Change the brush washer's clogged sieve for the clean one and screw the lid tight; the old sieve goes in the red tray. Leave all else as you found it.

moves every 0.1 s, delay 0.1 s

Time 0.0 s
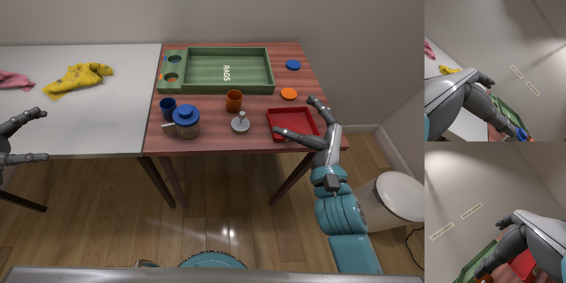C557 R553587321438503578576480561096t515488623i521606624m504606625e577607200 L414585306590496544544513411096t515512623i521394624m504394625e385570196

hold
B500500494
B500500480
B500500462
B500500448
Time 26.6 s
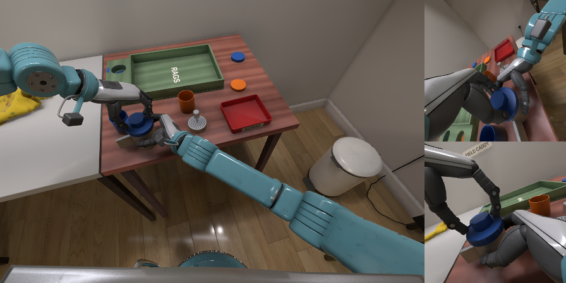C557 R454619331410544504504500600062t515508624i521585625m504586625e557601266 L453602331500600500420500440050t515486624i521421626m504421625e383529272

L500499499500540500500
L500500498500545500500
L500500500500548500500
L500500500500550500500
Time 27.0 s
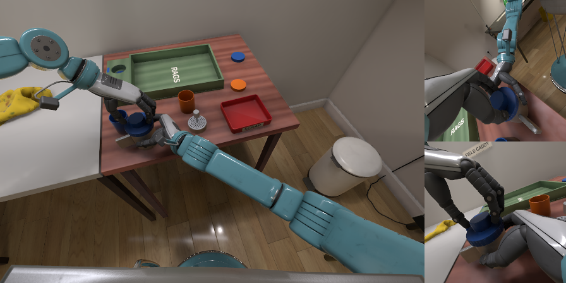C557 R454619331410544504504500600062t515508624i521585625m504586625e557601266 L453602331500600500401499485050t515486624i521421626m504421625e387539277

L500500500500551500500
L500500500500550500500e538502530
L500500500500550500500
L499500501501545501500e536494522
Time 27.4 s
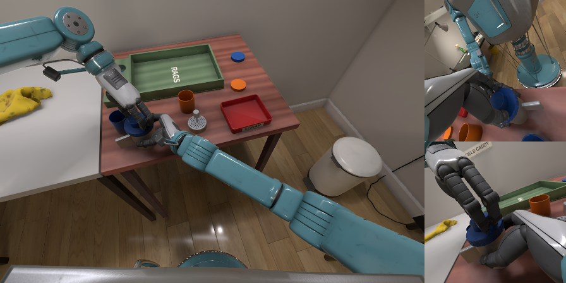C557 R454619331410544504504500600062t515508624i521585625m504586625e557601266 L453602330501600499422501563050t515486624i521421626m504421625e401542290

L500500500501535501500
L499500500501522501500
L499501500500510501500
hold
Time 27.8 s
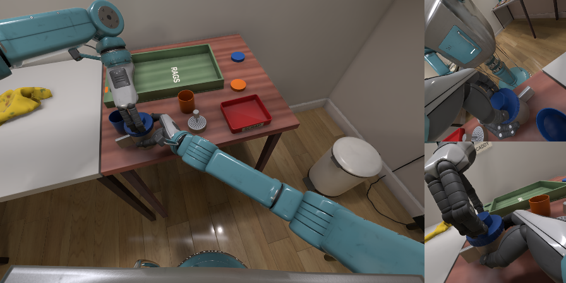C557 R454619331410544504504500600062t515508624i521585625m504586625e557601266 L453602330501600500462501593050t515486624i521421626m504421625e413541296

hold
hold
Lt500494500i500505500m500505500
Rt503535493
Lt500494500i500506500m500505500
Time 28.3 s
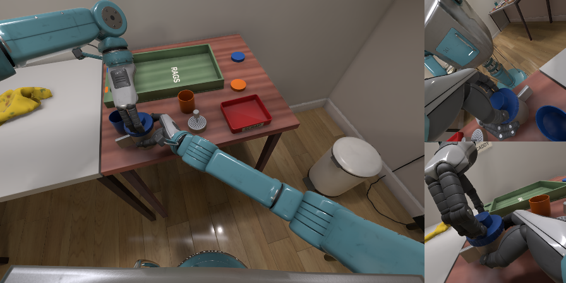C557 R454619331410544504504500600062t515508624i521585625m504586625e557601266 L453602330500600499467501594048t515485624i521422626m504421625e413541297

Lt500496500i500506500m500505500
Lt500501500i500506500m500505500
L500500500500498500500i500506500m500505500
L500500500500489500500t501497499i500503499m500501499
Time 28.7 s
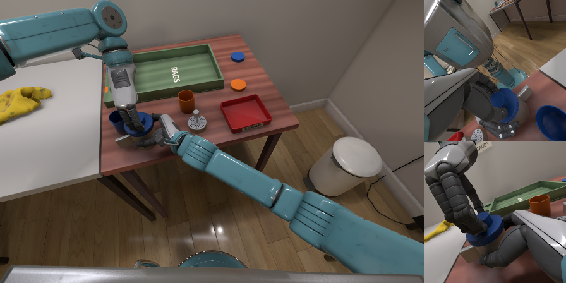C557 R454619331410544504504500600062t515508624i521585625m504586625e557601266 L453602330500600500467501594037t515480624i521428626m504427625e413541297

L500500500500477500500t501488498i499507498m500503499
L500500500501463500500t502481496i499511497m500505498e471498485
L500499500501452500500t502480496i499513497m500507498
L500499500500447500500
